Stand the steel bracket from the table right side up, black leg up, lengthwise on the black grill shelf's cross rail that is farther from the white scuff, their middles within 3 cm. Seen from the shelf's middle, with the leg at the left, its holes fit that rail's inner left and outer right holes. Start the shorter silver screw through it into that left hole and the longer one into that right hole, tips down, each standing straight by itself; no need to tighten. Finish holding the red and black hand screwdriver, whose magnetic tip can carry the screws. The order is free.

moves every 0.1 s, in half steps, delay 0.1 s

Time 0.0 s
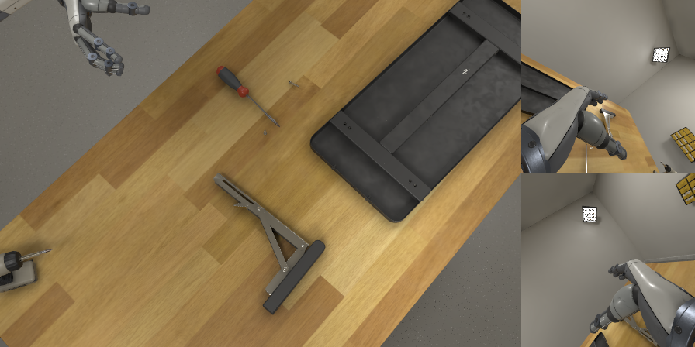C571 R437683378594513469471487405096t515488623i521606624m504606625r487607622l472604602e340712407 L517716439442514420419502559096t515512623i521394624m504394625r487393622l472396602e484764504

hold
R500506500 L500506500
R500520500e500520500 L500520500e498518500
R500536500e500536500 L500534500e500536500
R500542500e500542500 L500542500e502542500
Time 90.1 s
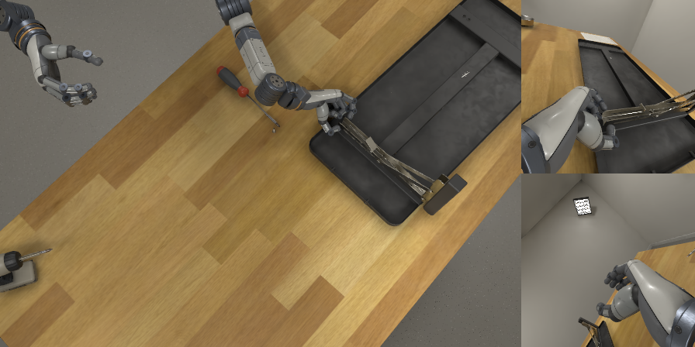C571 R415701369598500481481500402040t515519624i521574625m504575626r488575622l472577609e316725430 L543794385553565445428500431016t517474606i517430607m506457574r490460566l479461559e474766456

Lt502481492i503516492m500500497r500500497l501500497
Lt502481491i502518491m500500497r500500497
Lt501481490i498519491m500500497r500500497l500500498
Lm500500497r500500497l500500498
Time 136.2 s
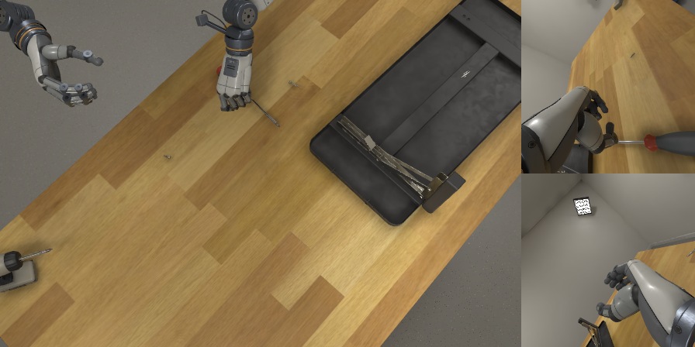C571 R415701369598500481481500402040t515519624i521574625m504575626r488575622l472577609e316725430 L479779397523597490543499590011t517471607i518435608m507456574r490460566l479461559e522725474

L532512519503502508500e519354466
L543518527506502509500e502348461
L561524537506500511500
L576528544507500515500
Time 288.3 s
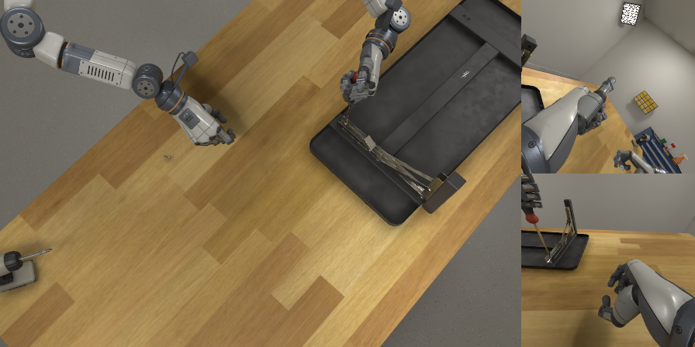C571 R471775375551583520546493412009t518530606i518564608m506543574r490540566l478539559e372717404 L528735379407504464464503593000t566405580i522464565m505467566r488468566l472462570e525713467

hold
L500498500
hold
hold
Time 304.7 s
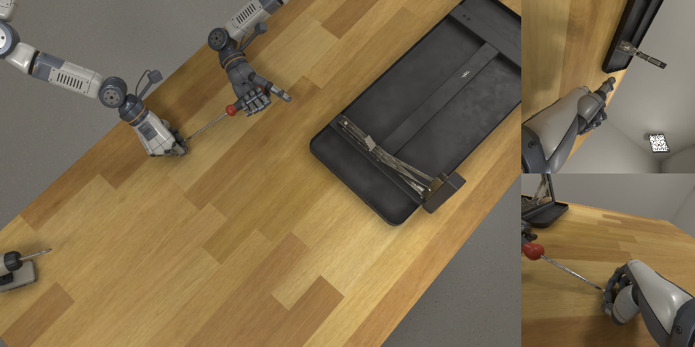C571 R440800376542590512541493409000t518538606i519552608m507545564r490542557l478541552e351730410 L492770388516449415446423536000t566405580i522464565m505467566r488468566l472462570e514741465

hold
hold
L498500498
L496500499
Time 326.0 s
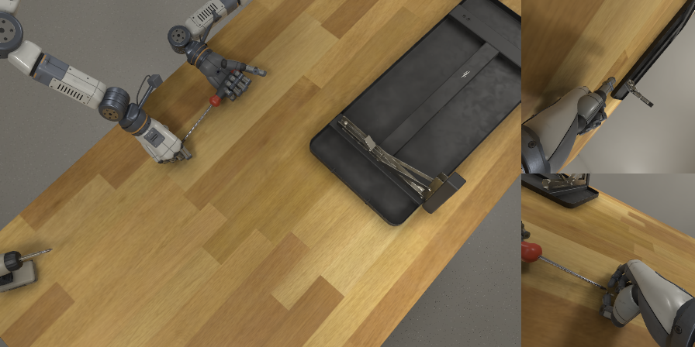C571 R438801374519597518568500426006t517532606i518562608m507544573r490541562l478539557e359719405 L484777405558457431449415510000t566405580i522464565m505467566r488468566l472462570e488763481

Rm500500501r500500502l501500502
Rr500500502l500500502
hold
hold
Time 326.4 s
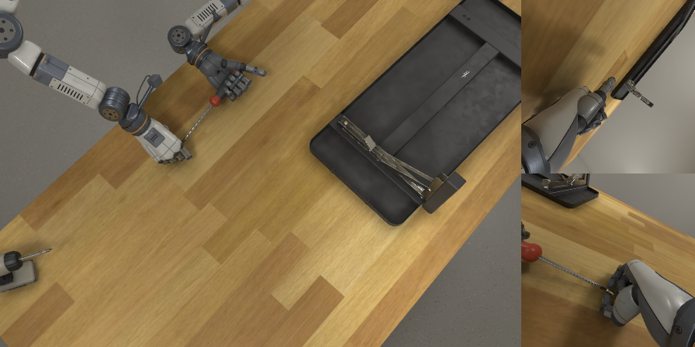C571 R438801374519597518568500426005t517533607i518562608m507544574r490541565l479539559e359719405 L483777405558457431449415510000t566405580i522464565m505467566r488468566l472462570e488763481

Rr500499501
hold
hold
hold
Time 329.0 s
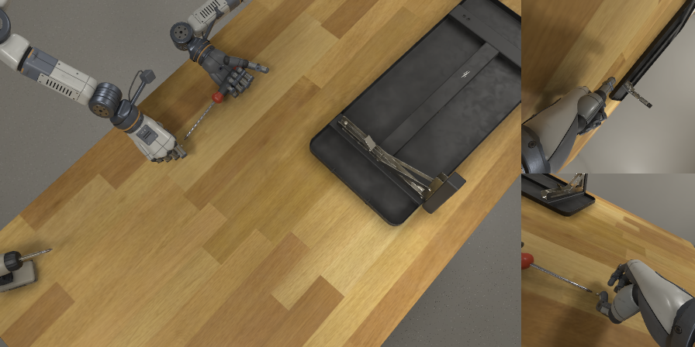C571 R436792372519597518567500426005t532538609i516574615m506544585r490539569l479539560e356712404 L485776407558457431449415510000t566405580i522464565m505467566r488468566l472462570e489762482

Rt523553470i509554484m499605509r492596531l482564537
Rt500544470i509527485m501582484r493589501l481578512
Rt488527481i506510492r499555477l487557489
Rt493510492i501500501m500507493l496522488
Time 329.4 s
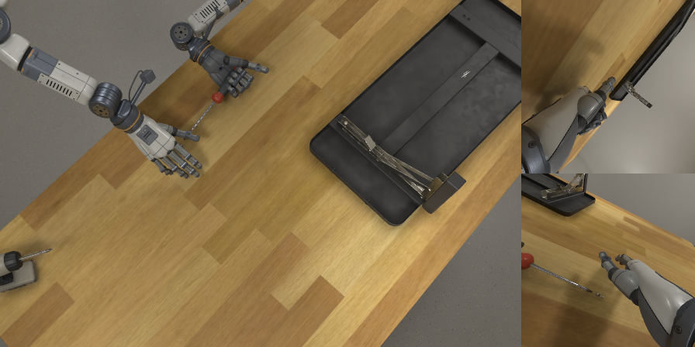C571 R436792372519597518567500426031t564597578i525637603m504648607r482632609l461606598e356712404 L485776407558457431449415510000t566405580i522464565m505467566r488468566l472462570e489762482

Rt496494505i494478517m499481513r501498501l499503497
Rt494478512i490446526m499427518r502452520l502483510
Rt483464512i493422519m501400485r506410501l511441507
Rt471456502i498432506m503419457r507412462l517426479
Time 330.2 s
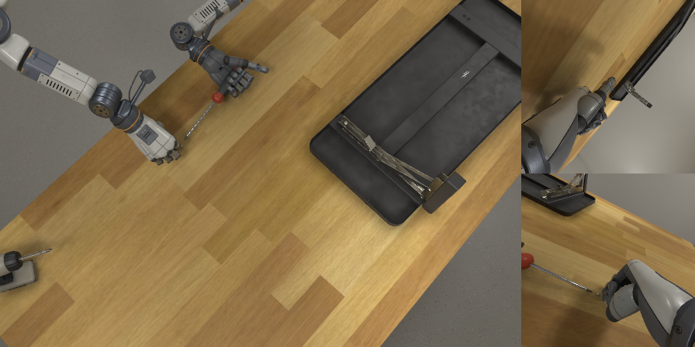C571 R436792372519597518567500426000t524546582i517551626m506544577r490540572l477539565e356712404 L485776407558457431449415510000t566405580i522464565m505467566r488468566l472462570e489762482

R496502499t498498499i500496499l500500496 L501500496500502500500
R489506496t499499499r500501496 L504502489500506500500
R485508492 L510502484500508500500
R485508492 L510502484500510500500
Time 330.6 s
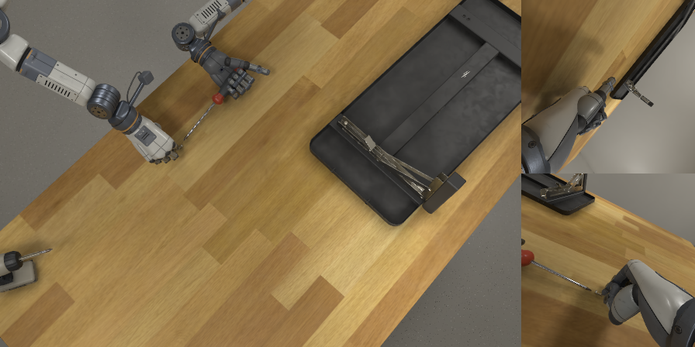C571 R435793371519597517568500426000t521544581i517549625m506544575r490540566l477538560e356712404 L486777406556457429449415511000t566405580i522464565m505467566r488468566l472462570e490762482

R487510494 L509504482500510502500
R491510497 L507504483500508502500
R496510499 L508502485500508500500
R498510500 L508502485500510500500
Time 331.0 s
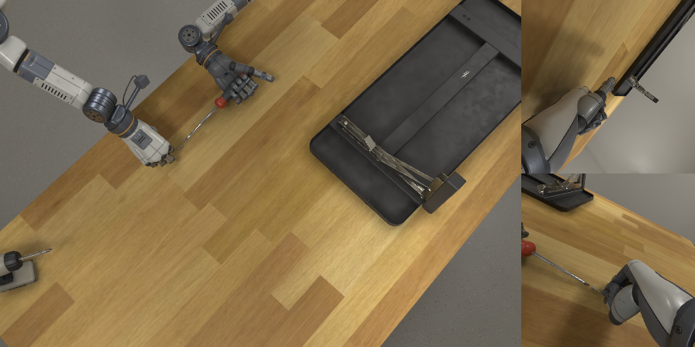C571 R432795370519597517568500426000t521544580i517548625m506544575r490540566l477538560e355713404 L487778402551457425450415515000t566405580i522464565m505467566r488468566l472462570e493760481

R500510502 L509502482500510502500
R500510500 L509504482500508502500
R500508500 L506502487500506502500
hold
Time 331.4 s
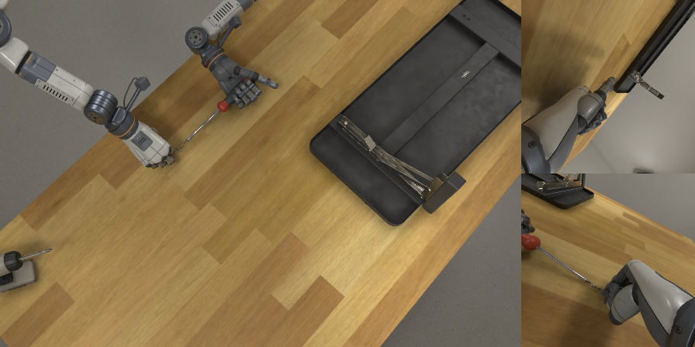C571 R432797370519597517567500426000t521544580i517548624m506544575r490540566l477538560e355714404 L489778398546458422452414518000t566405580i522464565m505467566r488468566l472462570e496758481

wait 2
R502500500 L500502498
L498504498
R504498499i500501500 L497502496500500500500
R504498499 L497502496
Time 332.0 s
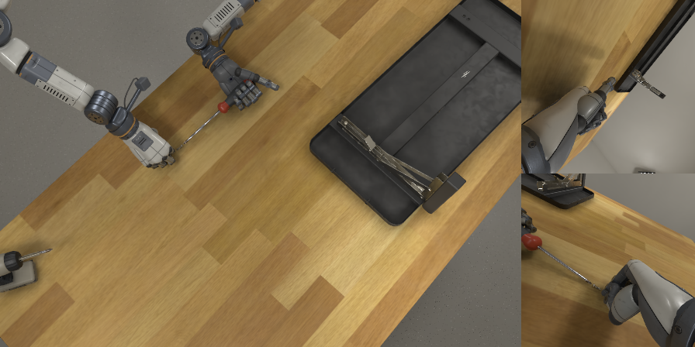C571 R432797370519597518568500426000t521544580i517547624m506544575r490540566l477538560e355715404 L489779397546458422452414518000t566405580i522464565m505467566r488468566l472462570e497758480

R504500497
R504500497i500499500 L498500498
R502502500i500498500 L495500497
Ri500499500
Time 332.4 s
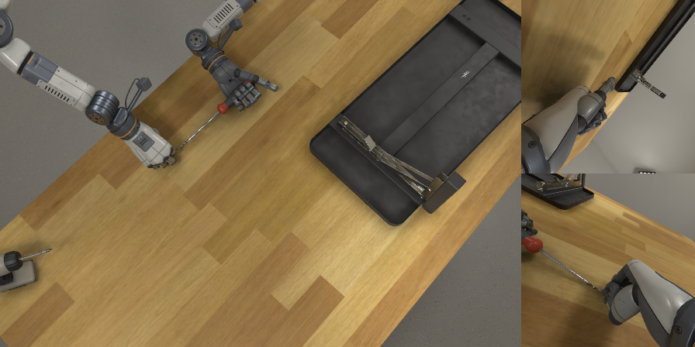C571 R433797370519597518567500426000t521544580i517548624m506544575r490540566l477538560e356715404 L489779397546458422452414518000t566405580i522464565m505467566r488468566l472462570e496759480

R500502500
Ri500501500
hold
hold
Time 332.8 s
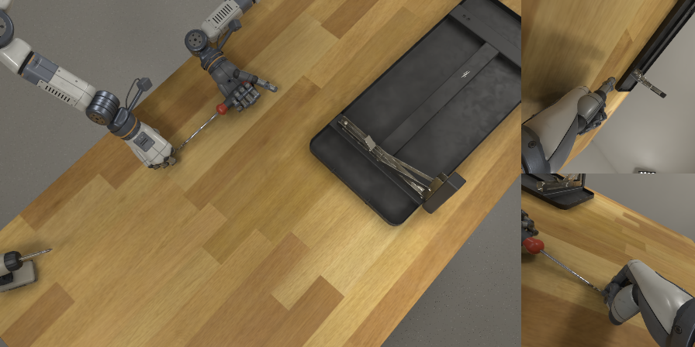C571 R433797370519597518568500426000t521544580i517546624m506544575r490540566l477538560e356715404 L488779396546458422452414518000t566405580i522464565m505467566r488468566l472462570e496759480

L498500500
L498500498
hold
L500498498l500500498
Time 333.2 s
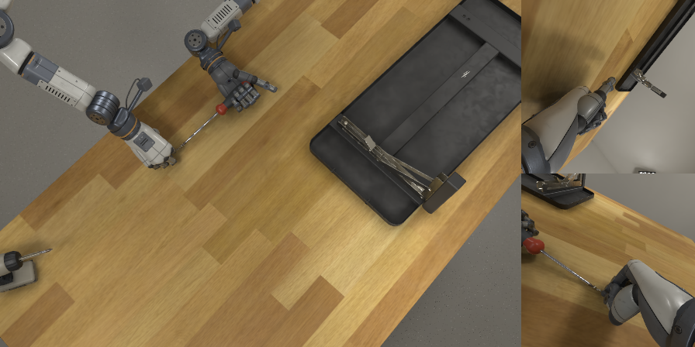C571 R433797370519597518568500426000t521544580i518546624m506544575r490540566l477538560e356715404 L488779396546458422452414518000t566405580i522464565m505467566r488468566l472462570e495759480

L498498498
hold
hold
Ri500502501
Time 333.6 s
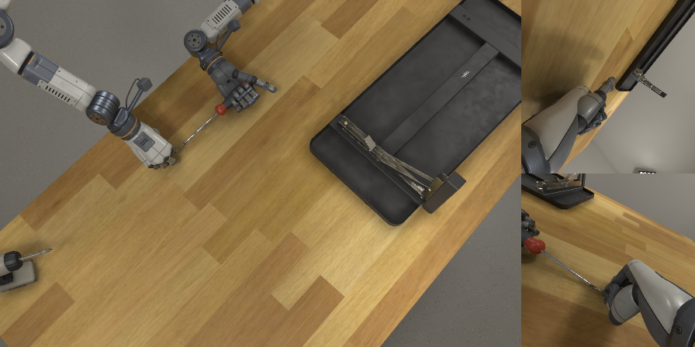C571 R433797370519597518568500426000t521544580i518546624m506544575r490540566l477538560e356715404 L488779396546458422452414518000t566405580i522464565m505467566r488468566l472462569e495759479

hold
hold
Ri499502501
hold
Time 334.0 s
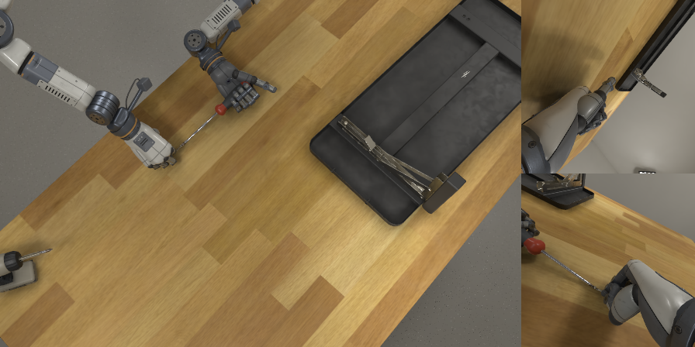C571 R433797370519597518568500426000t521544580i518546624m506544575r490540566l477538560e356715404 L488779396546458422452414518000t566405580i522464565m505467566r488468566l472462569e495759479

Ri499503501
R500500498
R499500496
R501500496i499503501
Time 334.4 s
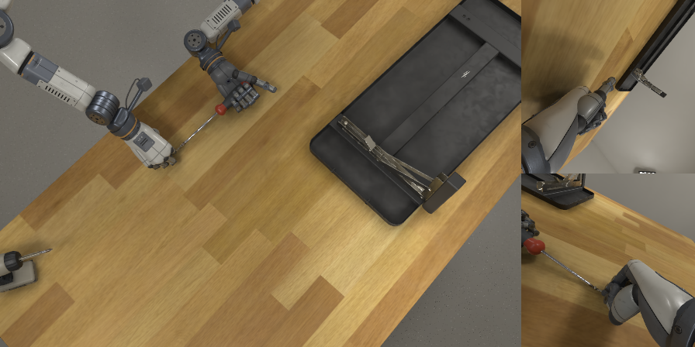C571 R433797369519597517568500426000t521544580i517548624m506544575r490540566l477538560e356715404 L488779396546458422452414518000t566405580i522464565m505467566r488468566l472462569e495759479

R504502497
hold
hold
L500500498
hold
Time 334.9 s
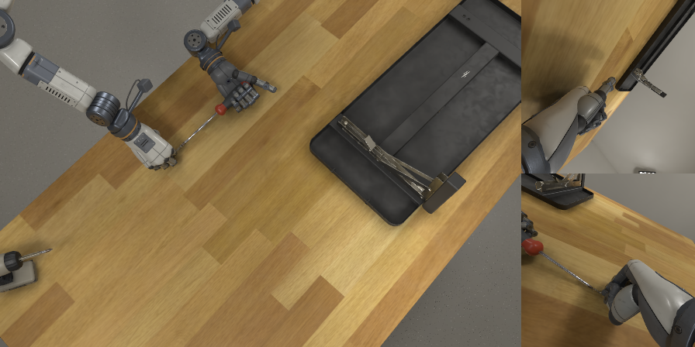C571 R434797369519597517567500426000t521544580i517548625m506544575r490540566l477538560e357715404 L488779396546458422452414518000t566405580i522464565m505467566r488468566l472462569e495759479

hold
L500500498
hold
L500498498
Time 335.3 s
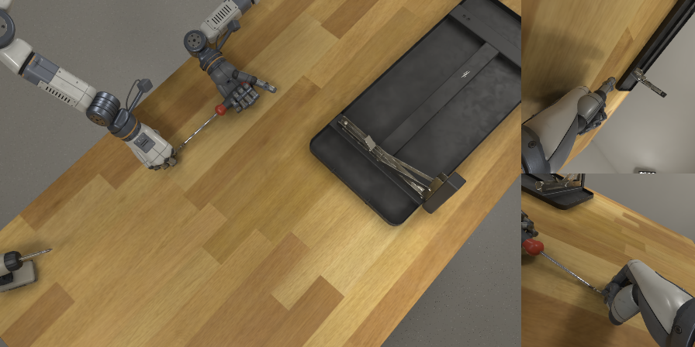C571 R434797369519597517567500426000t521544580i517548625m506544575r490540566l477538560e357715404 L487779396546458422452414518000t566405580i522464565m505467566r488468566l472462569e495759479

hold
hold
hold
hold
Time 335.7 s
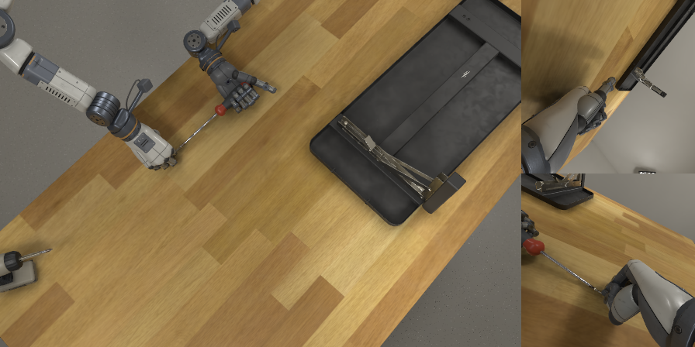C571 R434797369519597517567500426000t521544580i517548625m506544575r490540566l477538560e357715404 L487779396546458422452414518000t566405580i522464565m505467566r488468566l472462569e495759479

hold
hold
R498502502 L500500498
L498500498
hold
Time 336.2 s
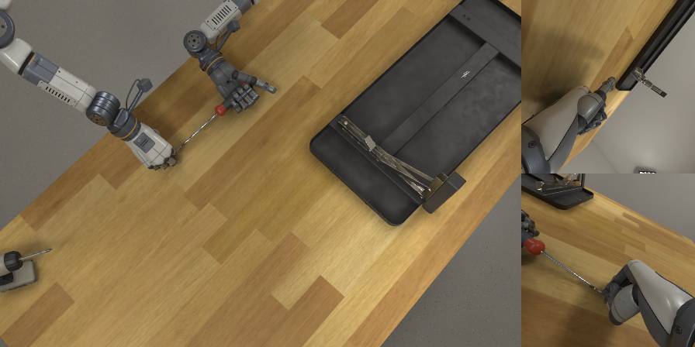C571 R434797369519597517568500426000t521544580i517549625m506544575r490540566l477538560e357715404 L487779395546458422452414518000t566405580i522464565m505467566r488468566l472462569e495759479

hold
Ri500501500
hold
hold
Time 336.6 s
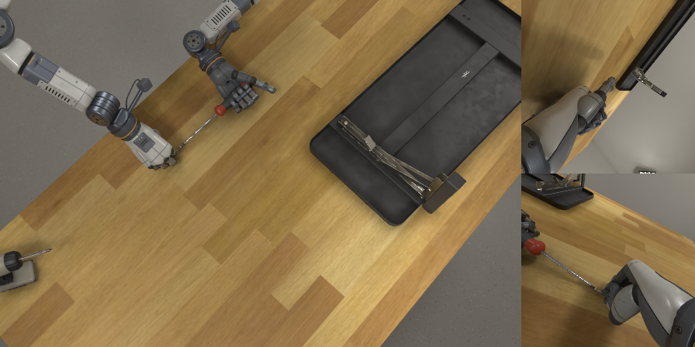C571 R434797369519597517568500426000t521544580i517549625m506544575r490540566l477538560e357715404 L487779395546458422452414518000t566405580i522464565m505467566r488468566l472462569e495759479

Ri499503501 L500500498
Ri499504501
Ri499503501 L498500498
Ri500499500
Ri499503501
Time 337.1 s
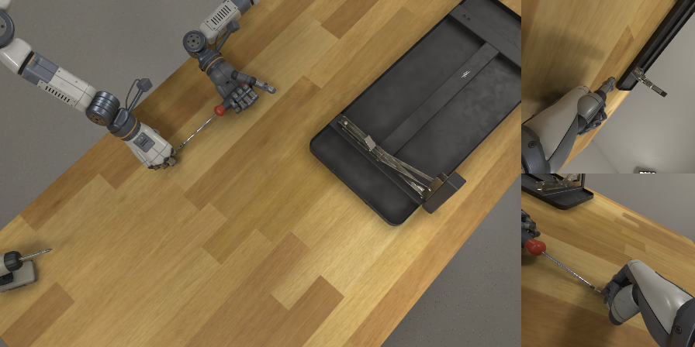C571 R434797369519597517568500426000t521544580i517550625m506544575r490540566l477538560e357715404 L487779395546458422452414518000t566405580i522464565m505467566r488468566l472462569e495760479

Ri499500500
Ri500498499
hold
hold
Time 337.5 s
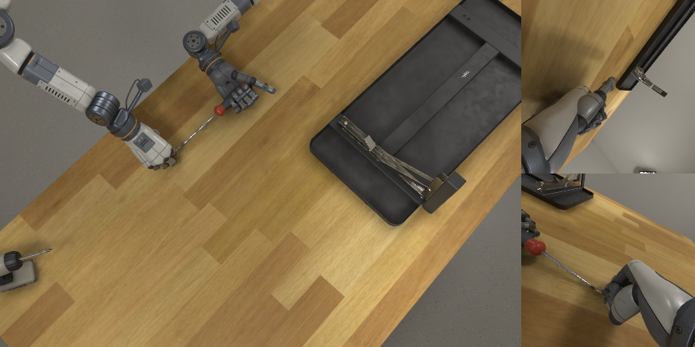C571 R433797369519597517567500426000t521544580i517547624m506544575r490540566l477538560e357715404 L487779395545458422452414518000t566405580i522464565m505467566r488468566l472463569e495760479

hold
L498498498
hold
hold
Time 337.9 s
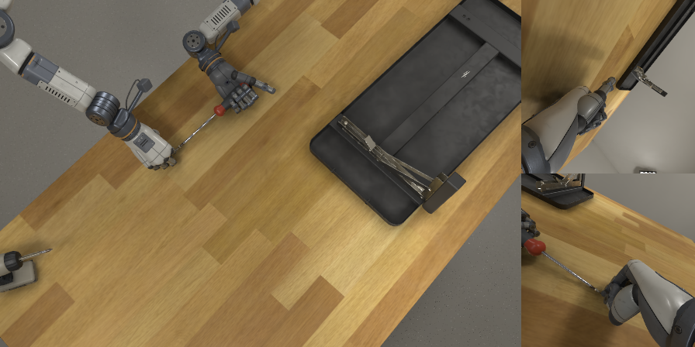C571 R433797369519597517567500426000t521544580i518545624m506544575r490540566l477538560e357715404 L487779395545458421452414518000t566405580i522464565m505467566r488468566l472463569e495760479

hold
Ri499503501 L497500496
hold
Ll500500498
Ri499503501
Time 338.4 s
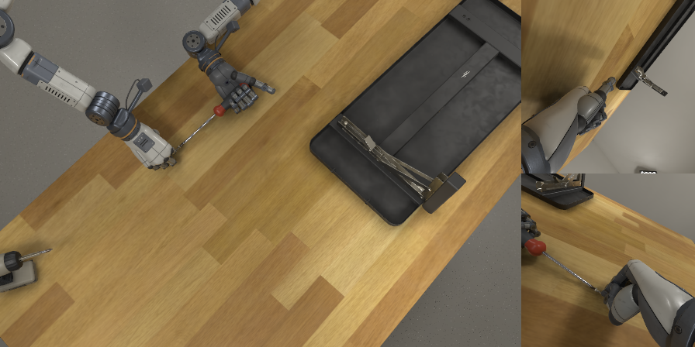C571 R433797369519597517567500426000t521544580i517546624m506544575r490540566l477538560e357715404 L487779395545458421452414518000t566405580i522464565m505467566r488468566l472463569e495760479

Ri499504501
hold
hold
Ri499504501
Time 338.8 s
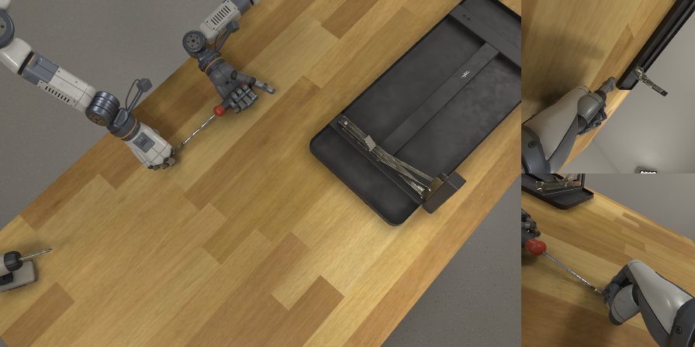C571 R433797369519597517567500426000t521544580i517547624m506544575r490540566l477538560e357715404 L487779395545458421452414518000t566405580i522464565m505467566r488468566l472463569e495760479

Ri499505502
R500500502
hold
R502500500
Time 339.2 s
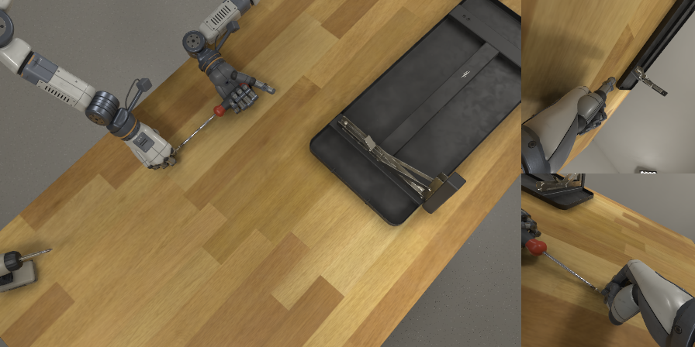C571 R433797369519597517568500426000t521544580i517549625m506544575r490540566l477538560e356715404 L487779395545458421452414518000t566405580i522464565m505467566r488468566l473463569e495760479

hold
R500498498i500499500
Ri500498500
R498496498
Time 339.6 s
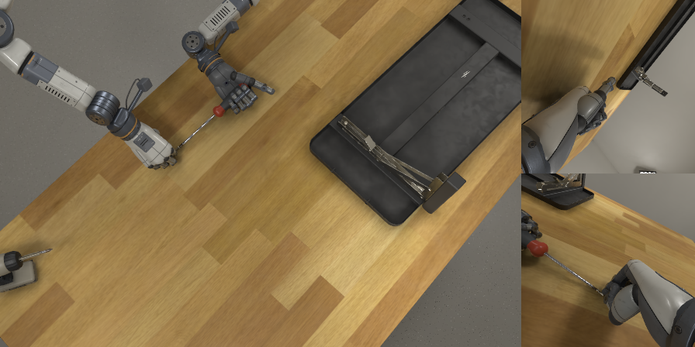C571 R434797369519597518568500426000t521544580i517550625m506544575r490540566l477538560e357715404 L486779395546458422452414518000t566405580i522464565m505467566r488468566l472463569e494760478

R498494498i500498499
R497494496i500499500
R497494496i500499500
R497496496
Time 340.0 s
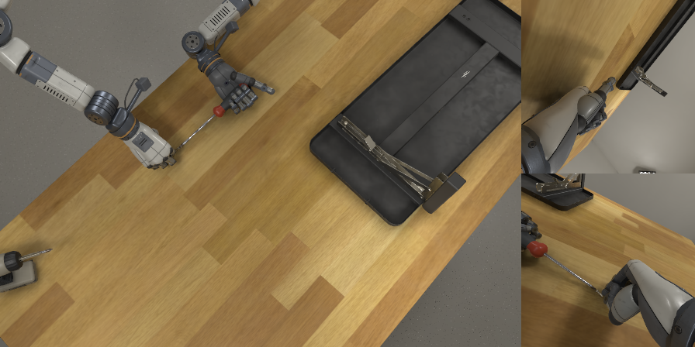C571 R433796369519597518568500426000t521544580i517549625m506544575r490540566l477538560e356714404 L486779395546458422452414518000t566405580i522464565m505467566r488468566l472463569e494760478

hold
hold
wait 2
L502498502
hold
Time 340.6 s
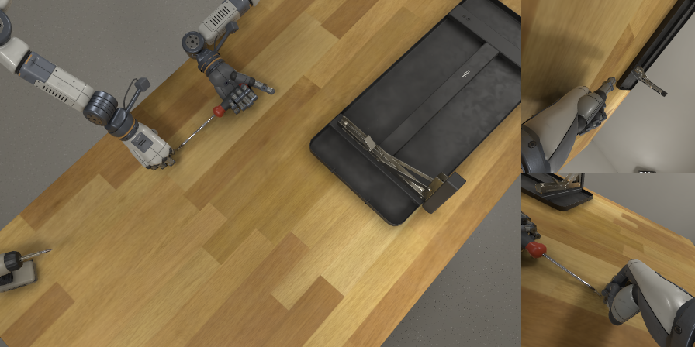C571 R433795369519597518567500426000t521544580i517548625m506544575r490540566l477538560e356714404 L487778395546458422452414518000t566405580i522464565m505467566r488468566l472463569e494760479

L502500502
L502500502
hold
hold
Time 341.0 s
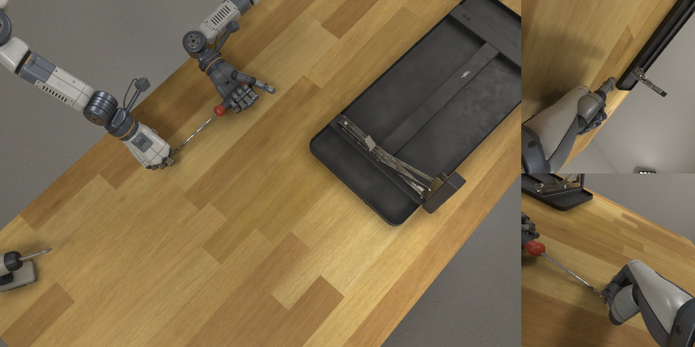C571 R433795369519597518567500426000t521544580i517548625m506544575r490540566l477538560e356714404 L487778395546458422452414518000t566405580i522464565m505467566r488468566l472463569e495760479

hold
R496502501 L505498491500506500500
R492502503 L509498482500512500500
R490502504 L511498480500512500500
R490502502 L509500480500512500500
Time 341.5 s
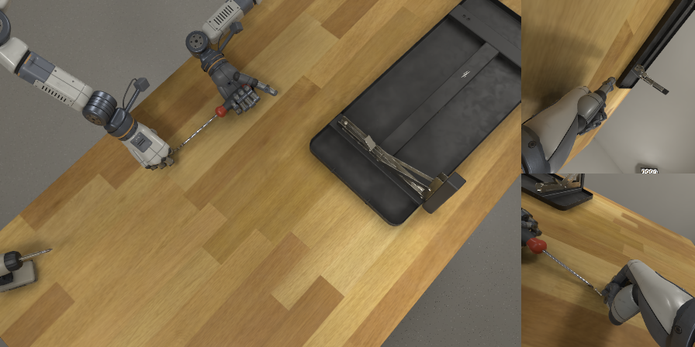C571 R432796369519597518568500426000t521544580i517548625m506544575r490540566l477538560e355714404 L488778393542458420452414520000t566405580i522464565m505467566r488468566l472463569e497758479

R492502501 L509500478500512500500
R496504501 L509498478500514502500
R498504500 L509498478502514502500
R500504500 L509500478502512500500
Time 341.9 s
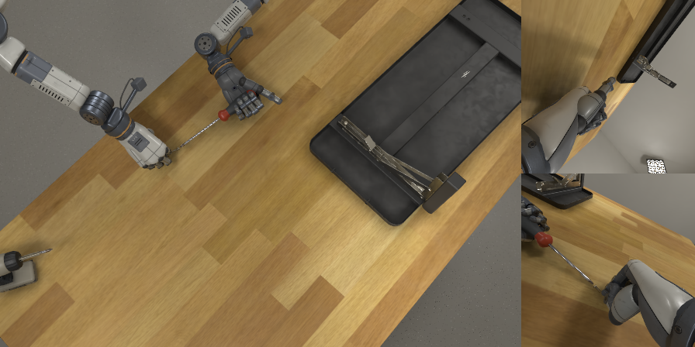C571 R430796369519597518567500426000t521544580i517548625m506544575r490540566l477538560e354714404 L490778388534457416455414525000t566405580i522464565m505467566r488468566l472463569e501755477

R500504500 L508500476500512500500
R500504502 L507500479500512500500
L504498487500508500500
hold
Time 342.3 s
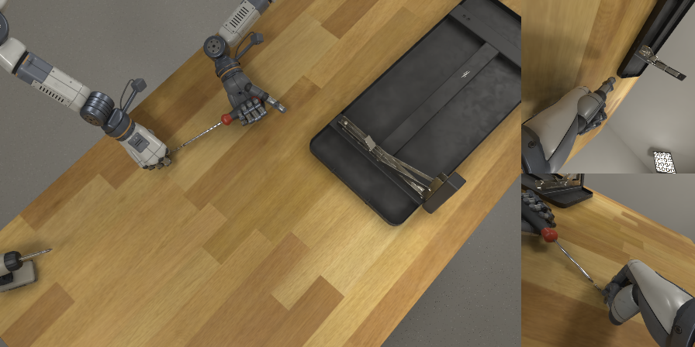C571 R430797369519597518567500426000t521544580i517548625m506544575r490540566l477538560e354714404 L491778383525458413457415529000t566405580i522464565m505467566r488468566l472463569e505752476

hold
hold
L500502500
L498504498
L495502497
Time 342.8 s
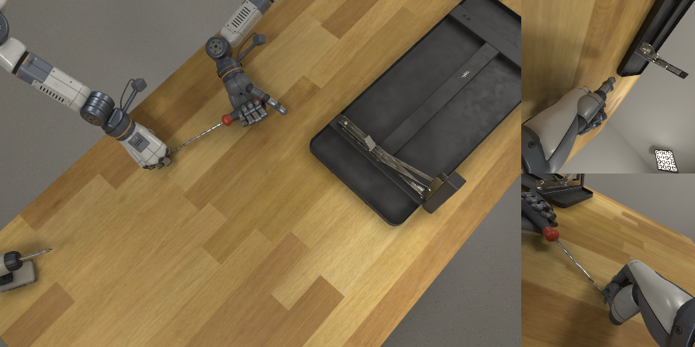C571 R430797369519597518568500426000t521544580i517548625m506544575r490540566l477538560e354714404 L491778383525458413457414529000t566405580i522464565m505467566r488468566l472463569e505752476

L495502497
hold
L496502499
L496500499
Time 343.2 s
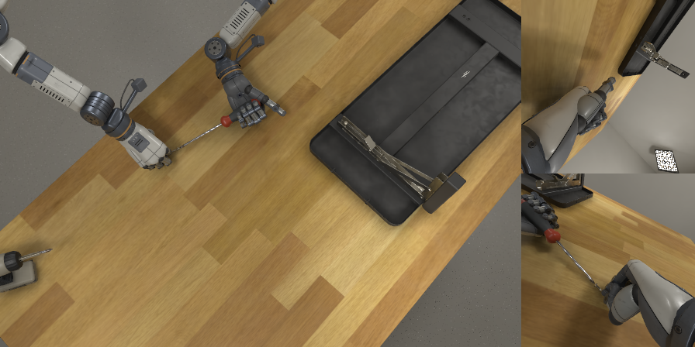C571 R430797369519597518568500426000t521544580i517548625m506544575r490540566l477538560e354714404 L490779382525458413457414529000t566405580i522464565m505467566r488468566l472463569e504753475

L496500499
hold
hold
hold
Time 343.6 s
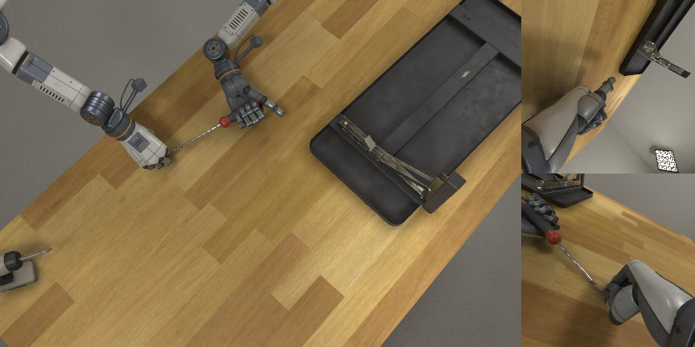C571 R430797369519597518568500426000t521544580i517548625m506544575r490540566l477538560e354714404 L489779382525458413457414529000t566405580i522464565m505467566r488468566l472463569e503753475

hold
L500498498
hold
L498498498
hold
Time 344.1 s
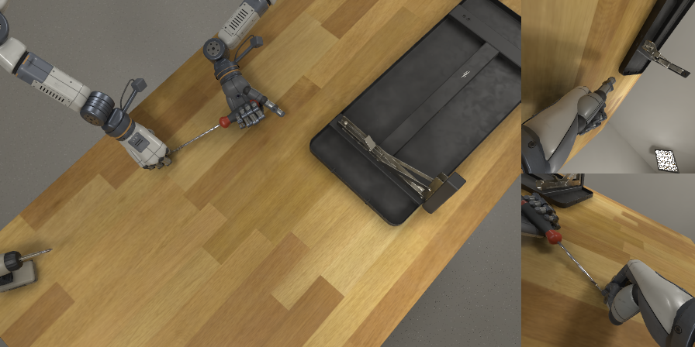C571 R430797369519597518568500426000t521544580i517548625m506544575r490540566l477538560e354714404 L489779382525458413457414529000t566405580i522464565m505467566r488468566l472463569e503753475

hold
hold
L498500500
hold
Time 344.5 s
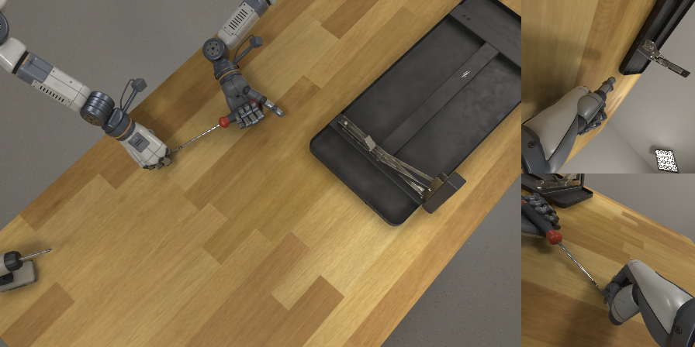C571 R430797369519597518568500426000t521544580i517548625m506544575r490540566l477538560e354714404 L489779382525458413457414529000t566405580i522464565m505467566r488468566l472463569e503754475

hold
L500498498
hold
hold
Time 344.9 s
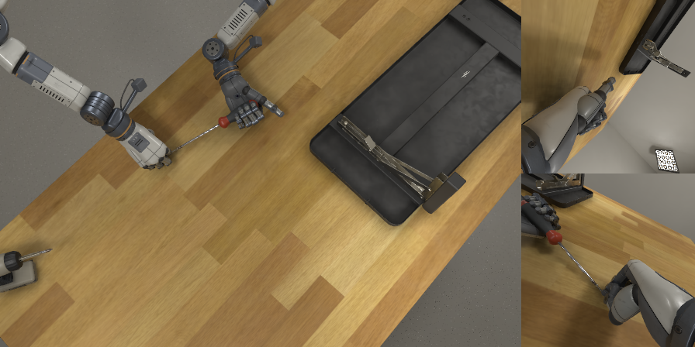C571 R430797369519597518568500426000t521544580i517548625m506544575r490540566l477538560e354714404 L489778382525458413457415529000t566405580i522464565m505467566r488468566l472463569e503754475

hold
hold
L500500502
Le505496495
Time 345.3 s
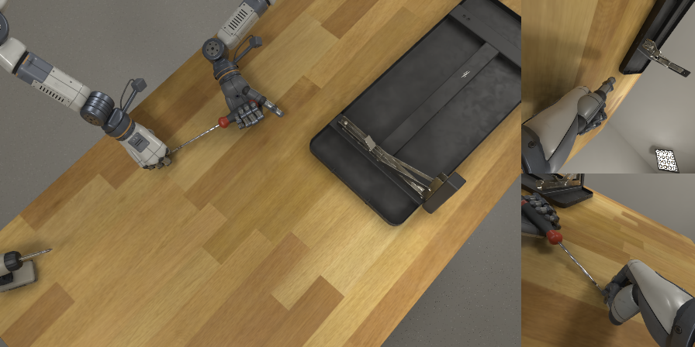C571 R430797369519597518568500426000t521544580i517548624m506544575r490540566l477538560e354714404 L489778382525458413457414529000t566405580i522464565m505467566r488468566l472463569e503754475

L502498502
hold
hold
L502500502
